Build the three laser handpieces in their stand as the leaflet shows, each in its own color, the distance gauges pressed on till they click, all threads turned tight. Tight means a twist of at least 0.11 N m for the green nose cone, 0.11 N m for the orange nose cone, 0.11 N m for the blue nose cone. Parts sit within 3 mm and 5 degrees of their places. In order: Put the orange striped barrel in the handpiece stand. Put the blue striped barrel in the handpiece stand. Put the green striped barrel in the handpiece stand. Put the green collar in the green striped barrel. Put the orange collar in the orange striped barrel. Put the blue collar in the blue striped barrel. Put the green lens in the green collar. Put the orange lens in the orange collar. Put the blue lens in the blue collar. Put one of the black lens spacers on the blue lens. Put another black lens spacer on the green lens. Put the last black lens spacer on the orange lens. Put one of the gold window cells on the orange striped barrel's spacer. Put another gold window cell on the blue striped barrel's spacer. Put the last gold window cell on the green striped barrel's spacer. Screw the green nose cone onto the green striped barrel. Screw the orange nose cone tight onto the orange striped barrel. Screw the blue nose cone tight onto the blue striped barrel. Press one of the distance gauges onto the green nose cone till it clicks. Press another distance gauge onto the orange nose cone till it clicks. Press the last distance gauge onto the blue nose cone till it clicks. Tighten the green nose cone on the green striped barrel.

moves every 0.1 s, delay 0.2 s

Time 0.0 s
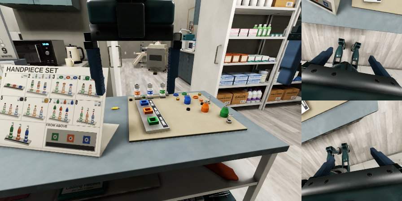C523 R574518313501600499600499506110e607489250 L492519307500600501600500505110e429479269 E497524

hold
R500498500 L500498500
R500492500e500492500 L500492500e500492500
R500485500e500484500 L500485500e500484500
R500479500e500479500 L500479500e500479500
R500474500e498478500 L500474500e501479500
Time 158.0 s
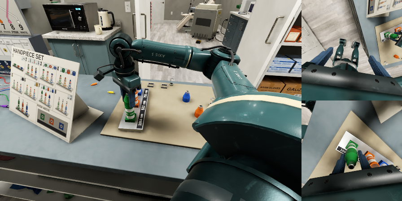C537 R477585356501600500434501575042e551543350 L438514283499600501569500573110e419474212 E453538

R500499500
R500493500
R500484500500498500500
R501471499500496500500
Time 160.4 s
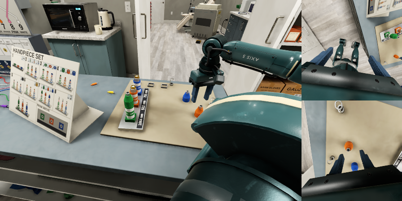C537 R549588365500600500404500472048e602536311 L438514283499600501569500573110e419474212 E453538

hold
hold
hold
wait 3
R500499500
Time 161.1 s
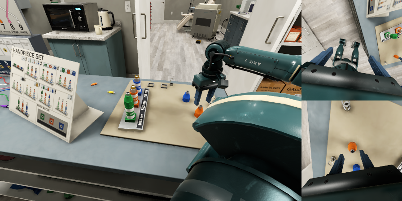C537 R553592365500600500406500467048e603537309 L438514283499600501569500573110e419474212 E453538

hold
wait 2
R499504498
R498510497
R499519497
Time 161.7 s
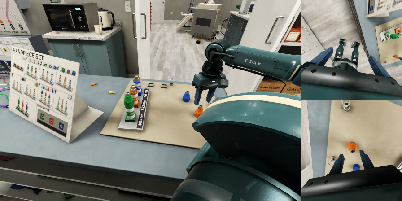C537 R553592365500600500406500467048e603537309 L438514283499600501569500573110e419474212 E453538

R499526498
R500528499
R500526500
R500519500
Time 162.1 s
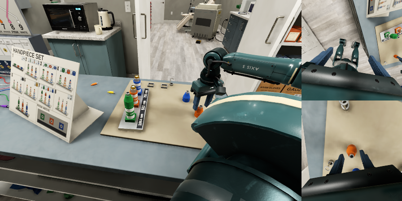C537 R552598364500600500406500467048e603536309 L438514283499600501569500573110e419474212 E453538

R500512500500500500476
hold
R500502500
hold
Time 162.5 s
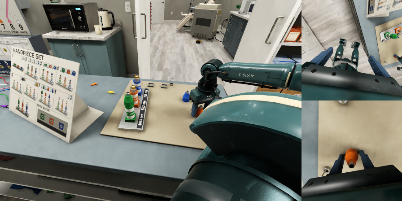C537 R552608364500600500406500467047e602536310 L438514283499600501569500573110e419474212 E453538

hold
hold
R499499500500499500500
R496495501500496500500
R491490502501491500500
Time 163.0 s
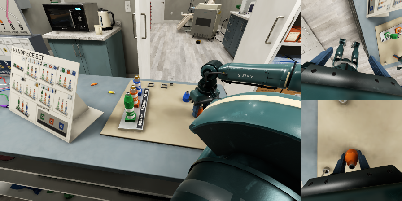C537 R552609364500600500406500467034e602536311 L438514283499600501569500573110e419474212 E453538

R482485503501477499500e495506510
R474483505500463499500
R469483506499457500500
R468483506499455500500
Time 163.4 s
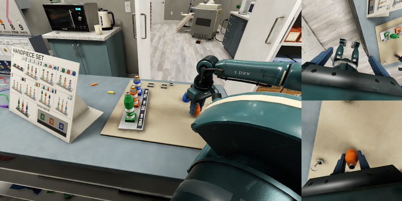C537 R547604365500600501417501444034e601537313 L438514283499600501569500573110e419474212 E453538

R469483506500455500500
R469484505500456500500
R468485505500456500500
R468484506500456500500
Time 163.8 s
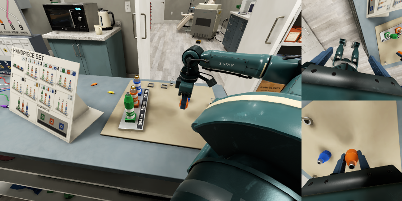C537 R533597368500600500471500404034e594538322 L438514283499600501569500573110e419474212 E453538

R469484506500456500500
R468484506500456501500
R468484506500456501500
R468484506501456500500
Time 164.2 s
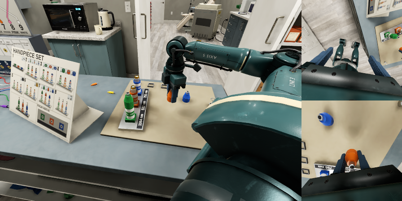C537 R521591370500600500529500404034e585539332 L438514283499600501569500573110e419474212 E453538

R469485506501456500500
R469484506500456500500
R468484506500456500500e470496516 Le500501500
R468484505501456500500e470494514
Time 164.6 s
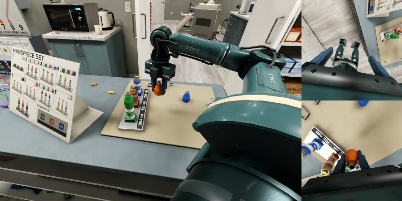C537 R505583373500600500587500451034e574540341 L438514283499600501569500573110e419474212 E453538

R469484505501456500500e470493512
R468485506500455500500e469494511
R468487506500456500500
R469490506501459500500
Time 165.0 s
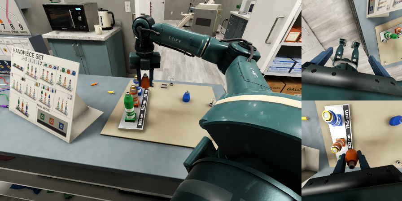C537 R493576375500600500600500507034e561538347 L438514283499600501569500573110e419474212 E453538

R476495504501470500500
R484501503500484500500
R492502502500493500500
hold
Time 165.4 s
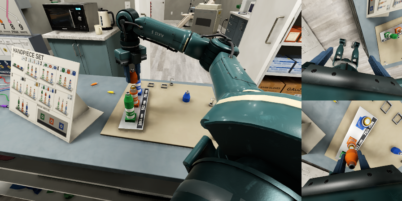C537 R481572378500600500580500560034e548536351 L438514283499600501569500573110e420474212 E453538

hold
hold
hold
R502505502
R503510503
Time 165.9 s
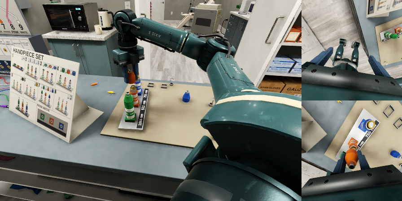C537 R478572378500600500576500565034e546536351 L438514283499600501569500573110e419474212 E453538

R502516503
R501519502
R501518501
R501514500
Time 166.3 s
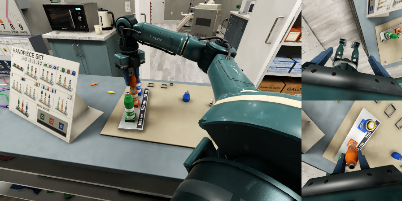C537 R479576379500600500576500565034e547537351 L438514283499600501569500573110e419474212 E453538

R500511500
R500508500
R500504500
hold
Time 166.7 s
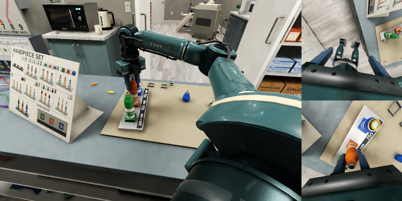C537 R479584379500600500576500565034e548540351 L438514283499600501569500573110e419474212 E453538

hold
R499500500500523500500
R500500500500546501500
R500500500500554501500
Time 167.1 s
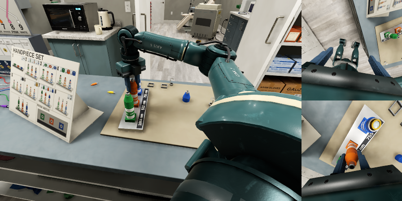C537 R479584379500600500579500562034e548540351 L438514283499600501569500573110e419474212 E453538

R499500500500555501500
R499500500500554500500
R499500500500555501500e501498500
R500500500500555501500
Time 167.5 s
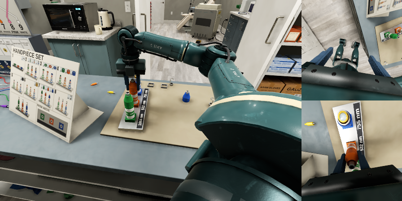C537 R479584379500600500600500496034e548541351 L438514283499600501569500573110e419474212 E453538

R499500500500556501500
R499500500500556501500
R499500500500555501500
R499500500500554501500
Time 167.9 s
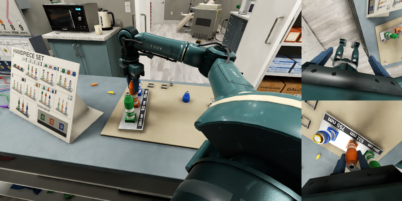C537 R479585379500600500556500417034e548541351 L438515283499600501569500573110e419474212 E453538

R500500500500554500500e501497500 Le500501500
R500501500500555500500
R500501500500556500500
R499500501500555500500
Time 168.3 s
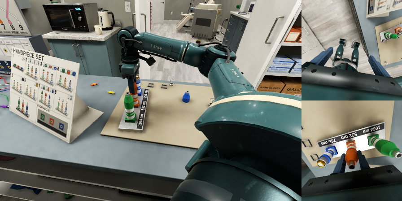C537 R479585379500600500488500401034e548541351 L438514283499600501569500573110e419474212 E453538

R499500501500554500500
R500501500500556501500
R500501500500555501500
R499501500500555500500
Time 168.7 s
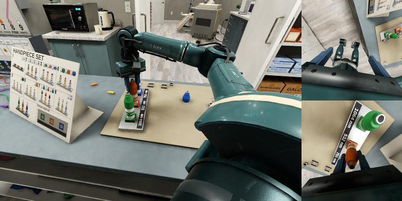C537 R479585379501600500418500443034e547541351 L438514283499600501569500573110e419474212 E453538

R499500500500555500500e500497501
R499500500500555501500
R500500501499556501500
R499500501499555501500
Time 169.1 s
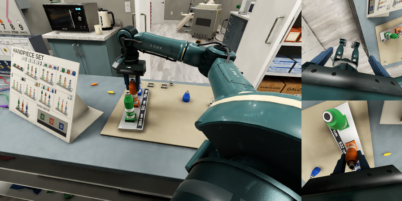C537 R479584379501600501405500532034e548540351 L438514283499600501569500573110e419474212 E453538

R499501500500554501500
R499501500500554500500
R500501500500552501500
R500500500500532501500
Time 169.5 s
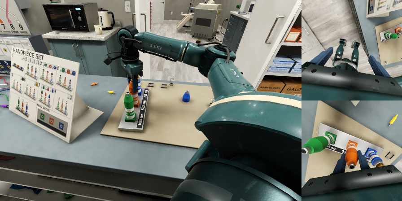C537 R479584379500600500459500591035e548541351 L438514283499600501569500573110e419474212 E453538

R500500500500511500500
R499500501500502500500
hold
R500501500500500500510
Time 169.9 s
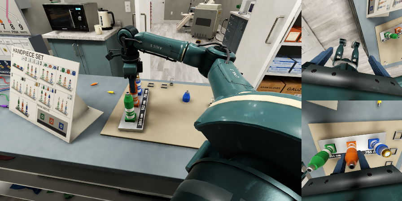C537 R479584379500600500497500600034e548541351 L438514283499600501569500573110e419474212 E453538

hold
hold
R500500500
R500500500500496501500
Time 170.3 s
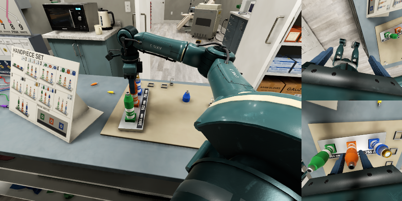C537 R479584379501600500497500600045e547541351 L438514283499600501569500573110e419474212 E453538

R500500500500477501500
R500500500500456500500e501495501
R500500500500447500500
R500499500501445500500
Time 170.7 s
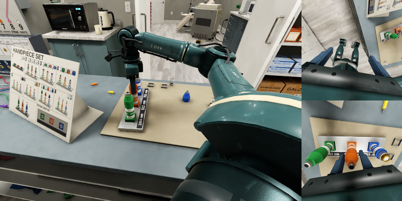C537 R479585379500600500474500597044e548541351 L438514283499600501569500573110e419474212 E453538

R500500500501445500500
R500500500500445500500
R500500500500445500500
R500500500501446500500
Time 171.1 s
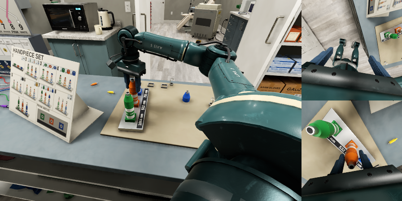C537 R479584379500600500417500555044e548540351 L438514283499600501569500573110e419474212 E453538

R500500500501445500500
R500500500500445500500
R500500500500444500500
R500500500500446500500
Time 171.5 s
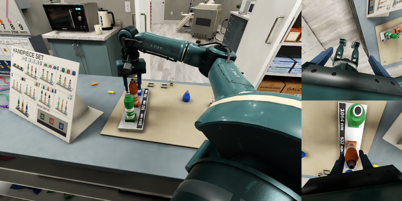C537 R479584379500600500406500465044e548541351 L438514283499600501569500573110e419474212 E453538

R500500500500446500500e499497501
R500500500501445500500
R500499500501445500500
R500500500500446500500
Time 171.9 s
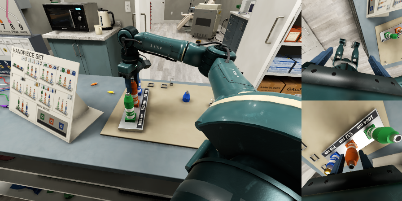C537 R479585379500600500462500407044e548541351 L438514283499600501569500573110e419474212 E453538

R500500500500445500500
R500500500500446500500
R500500500500445500500
R500500500500445500500
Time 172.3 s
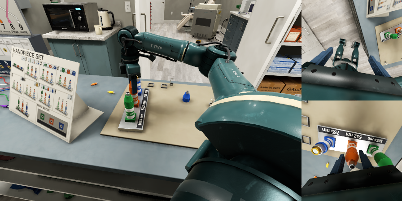C537 R479584379500600500543500410044e548541351 L438514283499600501569500573110e419474212 E453538

R500500500500445500500e501497500
R500500500500444500500
R500500500501445500500
R500501500501446500500
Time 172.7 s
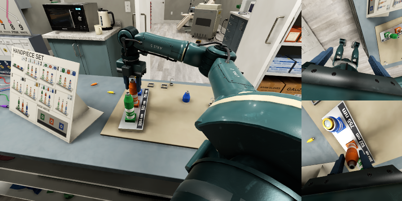C537 R479585379500600500596500471044e548541351 L438514283499600501569500573110e419474212 E453538

R500500500500445500500
R500500500500449500500
R500500500500469500500
R500500500500489500500
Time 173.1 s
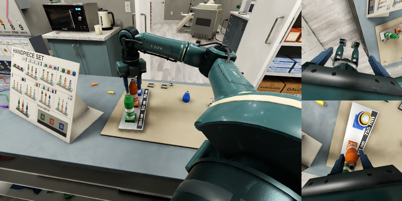C537 R479585379500600500586500550044e548541351 L438514283499600501569500573110e419474212 E453538

hold
R500500500500500500480
hold
hold
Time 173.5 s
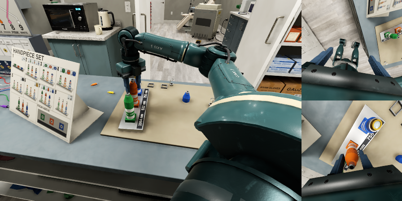C537 R479585379500600500575500566044e548541351 L438514283499600501569500573110e419474212 E453538

hold
R500500500500504500500
R500500500500523500500
R500500500500544500500
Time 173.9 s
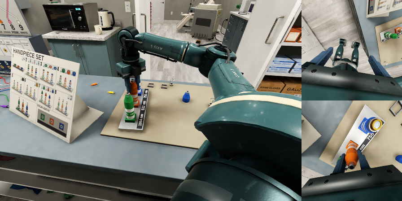C537 R479585379500600500576500565035e548541351 L438514283499600501569500573110e419474212 E453538

R500500500500553500500e500498501
R500500500500554500500
R500500500499555500500
R499500500499555500500
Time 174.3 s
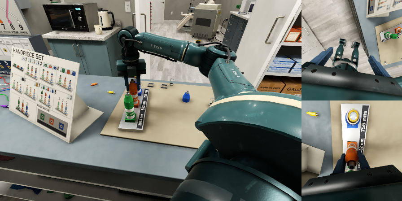C537 R479585379500600500600500506035e548540351 L438514283499600501569500573110e419474212 E453538

R499500500500555500500
R499500499500554501500
R499500500500554501500e502498500
R499500500500555501500
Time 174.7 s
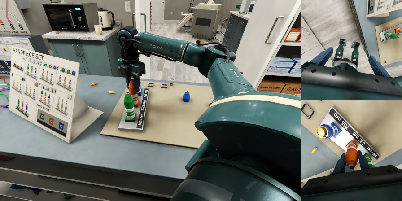C537 R479585380501600500572500431035e547541351 L438514283499600501569500573110e419474212 E453538

R499500500500556501500
R499500500500555501500
R499500500500555501500
R499500500500555501500
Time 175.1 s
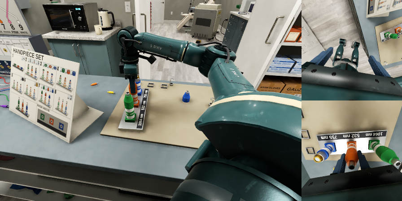C537 R479585379501600500497500400035e548541351 L438514283499600501569500573110e419474212 E453538

R499500500500555501500e502498500
R499500500500554501500
R499500500500555501500
R499500500500556501500
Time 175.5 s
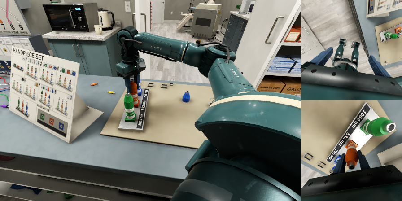C537 R479585379501600500425501434035e548541351 L438514283499600501569500573110e419474212 E453538

R499500500500555501500
R499500501500555501500
R499500501500555501500
R499500500500555501500e502498500
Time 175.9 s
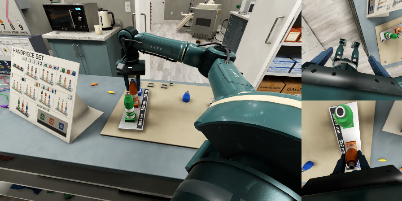C537 R479585379501600500401501511035e548541351 L438514283499600501569500573110e419474212 E453538

R499500500500556501500
R500500501500556501500
R500500501500555501500
R500500500500551500500
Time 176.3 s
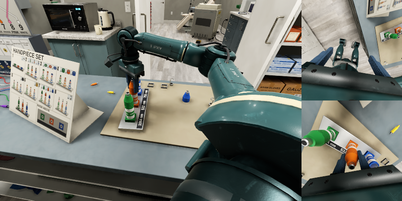C537 R479585379501600500442500581035e548541351 L438514283499600501569500573110e419474212 E453538

R499500500500531500500
R499500500500512500500
hold
hold
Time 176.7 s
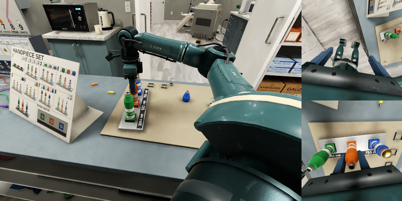C537 R479585379501600500497501600035e547541351 L438514283499600501569500573110e419474212 E453538

R500500500500500501510
R500500500500500501509
hold
hold
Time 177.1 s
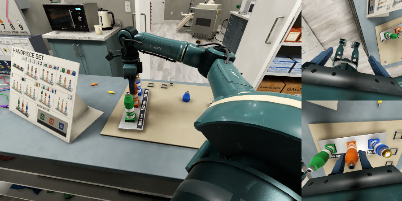C537 R479585379500600500498500600045e547541351 L438514283499600501569500573110e419474212 E453538

R500500500500496500500
R500500500501477500500
R500500500501456500500
R500500500500447500500
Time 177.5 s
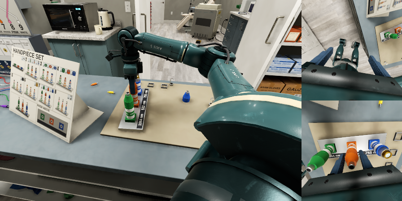C537 R479585379500600500491500600044e548541351 L438514283499600501569500573110e419474212 E453538

R500500501500445500500e499497501
R500500501500445500500
R500500500500446500500
R500500499501445500500
